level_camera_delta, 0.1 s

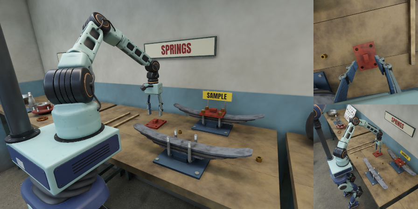R -32 346 976, -1 100 -1, -87 0 50, 66. Base. Camera 431, -2 29 96, 100 6 0

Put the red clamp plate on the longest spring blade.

R500502503501501500500 B500500500
